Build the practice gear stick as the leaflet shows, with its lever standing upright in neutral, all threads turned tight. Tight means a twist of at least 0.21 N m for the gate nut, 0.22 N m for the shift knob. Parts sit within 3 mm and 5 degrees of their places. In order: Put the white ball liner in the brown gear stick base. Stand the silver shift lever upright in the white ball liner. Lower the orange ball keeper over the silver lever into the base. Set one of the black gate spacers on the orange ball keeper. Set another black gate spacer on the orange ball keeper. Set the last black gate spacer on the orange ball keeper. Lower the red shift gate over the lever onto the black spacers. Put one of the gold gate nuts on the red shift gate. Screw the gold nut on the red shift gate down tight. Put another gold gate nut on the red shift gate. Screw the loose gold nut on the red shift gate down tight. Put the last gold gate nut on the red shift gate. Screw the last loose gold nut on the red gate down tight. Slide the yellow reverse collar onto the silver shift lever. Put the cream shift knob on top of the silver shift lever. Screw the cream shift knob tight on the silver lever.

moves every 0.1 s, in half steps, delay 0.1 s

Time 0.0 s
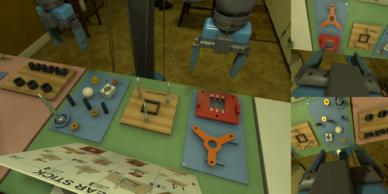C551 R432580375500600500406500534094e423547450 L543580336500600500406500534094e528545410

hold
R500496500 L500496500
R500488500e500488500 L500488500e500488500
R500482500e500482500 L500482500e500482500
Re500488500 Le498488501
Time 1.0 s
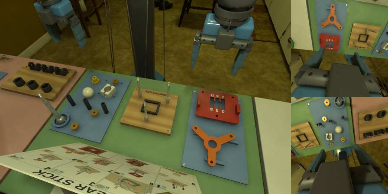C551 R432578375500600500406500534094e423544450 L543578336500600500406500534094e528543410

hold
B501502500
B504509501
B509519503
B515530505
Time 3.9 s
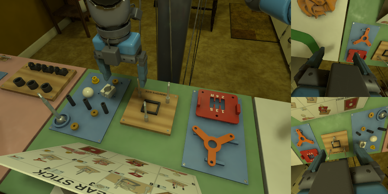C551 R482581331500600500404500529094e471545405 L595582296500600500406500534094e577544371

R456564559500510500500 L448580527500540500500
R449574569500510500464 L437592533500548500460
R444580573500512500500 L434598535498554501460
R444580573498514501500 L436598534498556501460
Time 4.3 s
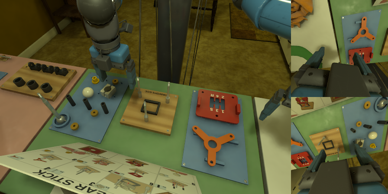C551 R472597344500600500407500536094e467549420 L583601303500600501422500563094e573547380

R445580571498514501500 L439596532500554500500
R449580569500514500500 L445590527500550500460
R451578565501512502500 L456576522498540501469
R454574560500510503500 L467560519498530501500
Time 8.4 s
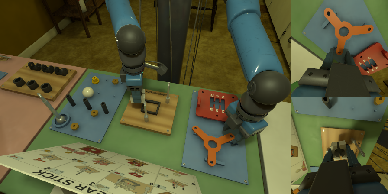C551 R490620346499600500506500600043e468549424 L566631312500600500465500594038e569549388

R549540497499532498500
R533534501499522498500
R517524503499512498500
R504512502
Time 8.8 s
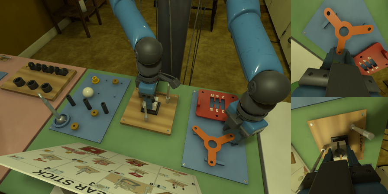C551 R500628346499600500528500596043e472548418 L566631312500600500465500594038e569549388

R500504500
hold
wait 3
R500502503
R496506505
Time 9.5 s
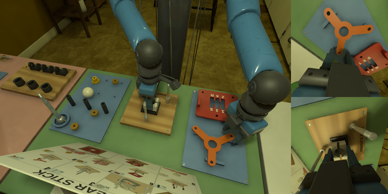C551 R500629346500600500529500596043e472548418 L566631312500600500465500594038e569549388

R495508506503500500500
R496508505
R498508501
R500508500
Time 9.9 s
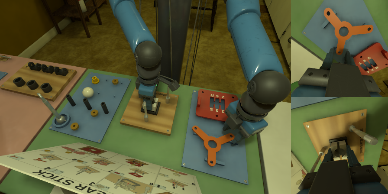C551 R499631347500600501528499596043e472548418 L566631312500600500465500594038e569549388

R502510499
R500510500
R500508500
hold
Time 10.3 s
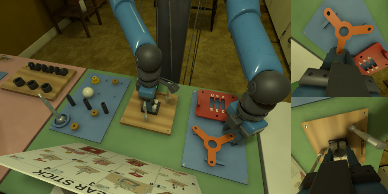C551 R499633347500600501529499596043e472548417 L566631312500600500465500594038e569549388

hold
R500500500
hold
R500500500500500500513
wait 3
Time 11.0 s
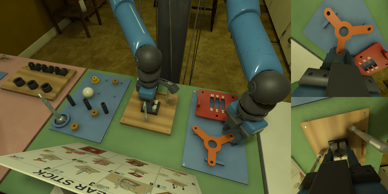C551 R499634347500600501529499596043e472548417 L566631312500600500465500594038e569549388

hold
hold
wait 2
R500482500500494500500
R496464501500490500500
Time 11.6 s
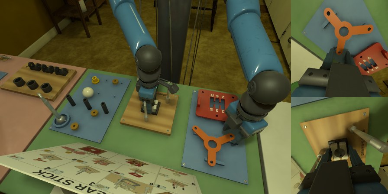C551 R499633347500600501528499596056e472548417 L566631312500600500465500594038e569549388

R484454502500482500500
R468448503500474500500
R450438502500466500500
R434434504500460500500
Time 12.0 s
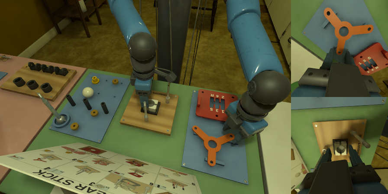C551 R492620347500600500508500600056e469549422 L566631312500600500465500594038e569549388

R415440502500454500500
R399450504500450500476
R393456506501448502500
R392460504501448502500
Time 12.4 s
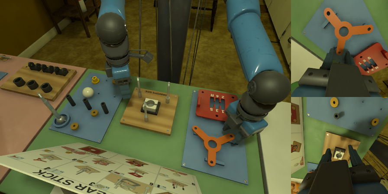C551 R475610348501600500476500597056e467550427 L566631312500600500465500594038e569549388

R391460502501448502500
R390460501501448502500
R389464496500448503500
R390468491500450503500
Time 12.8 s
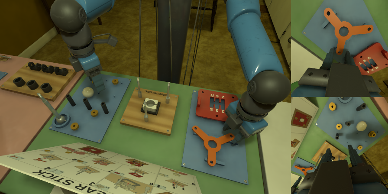C551 R451601348501600500441501580048e465550427 L566631312500600500465500594038e569549388

R389472484501450502500
R391478475501450502500
R396484469501452502500
R404490463498458501500
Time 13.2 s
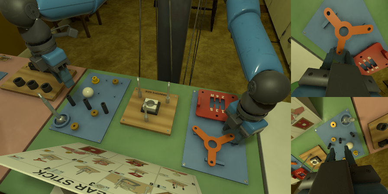C551 R427595344501600500415501553032e460548418 L566631312500600500465500594038e569549388

R420494464498466501500
R437498471501474502500
R456498480501482502500
R473498487498490501500
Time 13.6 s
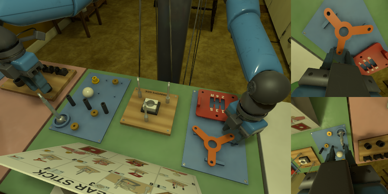C551 R411594337501600500405501531032e452545407 L566631312500600500465500594038e569549388

R487498492498496501500
R496500498
hold
hold
hold
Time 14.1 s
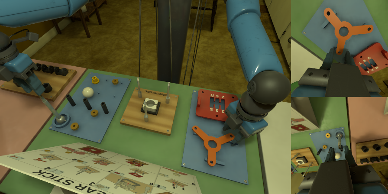C551 R409594336500600499404500528032e449544404 L566631312500600500465500594038e569549388

R500526500
R501552502501500502500
R501570502
R500576500
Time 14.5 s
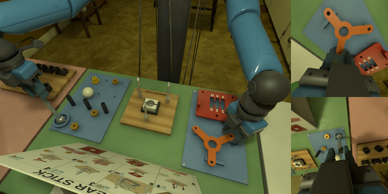C551 R409602336500600500404500528032e450544405 L566631312500600500465500594038e569549388

R500564500
R500546500500500500475
R500526500
hold
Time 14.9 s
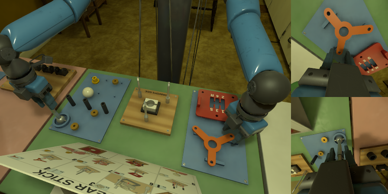C551 R409615336500600501404500528032e449543404 L566631312500600500465500594038e569549388

R500500500
hold
hold
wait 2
R500482503
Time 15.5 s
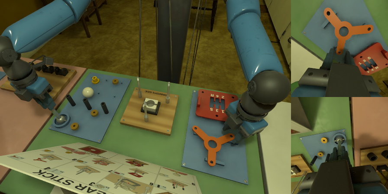C551 R409616336500600500404500528014e449543403 L566631312500600500465500594038e569549388

R501462502
R507442500 L500498500
R516428501
R532424504
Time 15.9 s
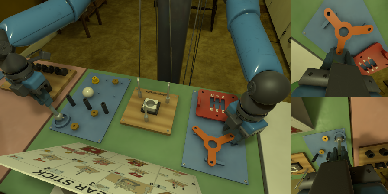C551 R409608336500600500404500528014e450544405 L566631312500600500465500594038e569549388

R552426507
R574440511
R593458512
R608476513
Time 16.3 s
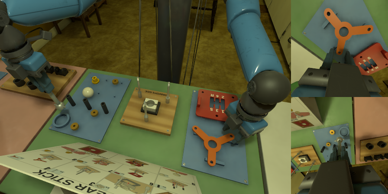C551 R420593337499600500404499528014e455546409 L566630312500600500465500594038e569549388

R618486513
R624492514
R625492513
R625492516
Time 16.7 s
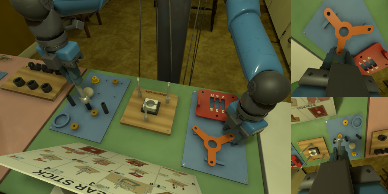C551 R445589340499600500404499528014e463548416 L566630312500600500465500594038e569549388

R625494516
R624496514
R621500514
R611516514
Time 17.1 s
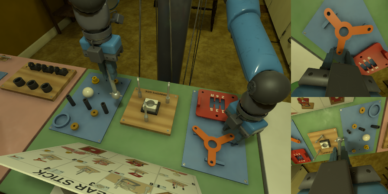C551 R473588343499600500404499528014e467549421 L566630312500600500465500594038e569549388

R597532511
R577542508
R558546505
R535548504
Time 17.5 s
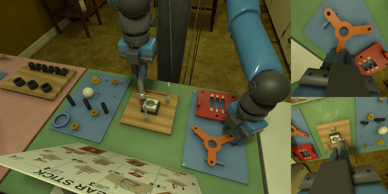C551 R494595346499600500404499528014e470549421 L566630312500600500465500594038e569549388

R520544503
R508528501
R503512500
R500504500
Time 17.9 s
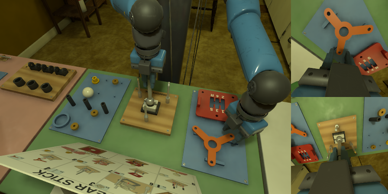C551 R499604346500600500404500528014e471549421 L566630312500600500465500594038e569549388

hold
hold
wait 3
R500498503499500498500
R500500503
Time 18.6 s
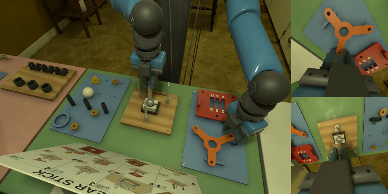C551 R499604346500600500404500528014e470549421 L566630312500600500465500594038e569549388

R500504503
R500506500
R500508500
R500508500
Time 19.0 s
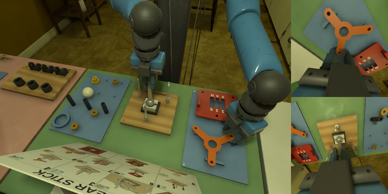C551 R499606347500600500404500528014e470549422 L566630312500600500465500594038e569549388

R500508500
R500506500
R501506502
R501508502
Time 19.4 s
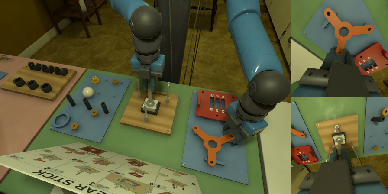C551 R499608347500600500404500528014e470549421 L566630312500600500465500594038e569549388

R500508500
R500508500
R500506500
R500504500
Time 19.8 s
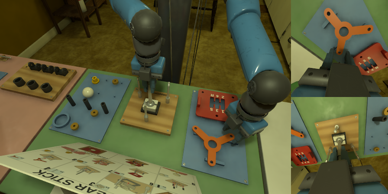C551 R499610347500600500404500528014e470549421 L566630312500600500465500594038e569549388

hold
hold
hold
R500500500500500500526
hold
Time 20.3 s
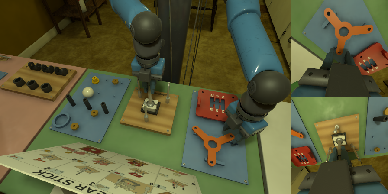C551 R499611347501600500404500528014e470549421 L566630312500600500465500594038e569549388

hold
hold
hold
hold
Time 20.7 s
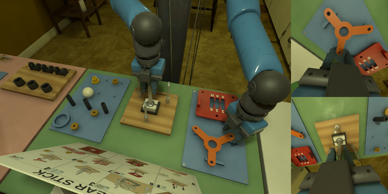C551 R499611347501600500404501528033e470549421 L566630312500600500465500594038e569549388

hold
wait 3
L498514501
L500528503
L498530501
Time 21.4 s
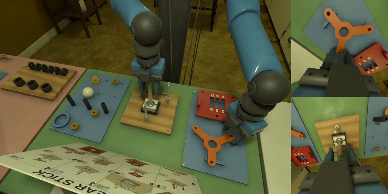C551 R499611347501600500404500528040e470549421 L566632312500600500465500594038e569549388

L500522500498500501476
L500514500
L500506503500500500500
hold
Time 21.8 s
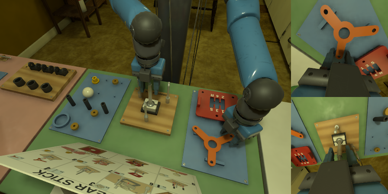C551 R499611347501600500404500528040e470549421 L566637312500600500465500594038e569548386

L500500500
hold
hold
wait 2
R500482500 L495486506
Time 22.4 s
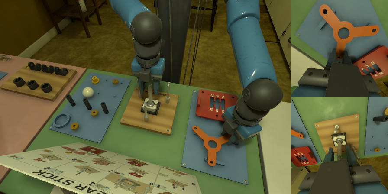C551 R499611347501600500404500528040e470549421 L566637312500600500465500594024e569548386

R500460500 L489470515
R498438501 L479454525
R494424502 L470440534
R478420501 L462426547
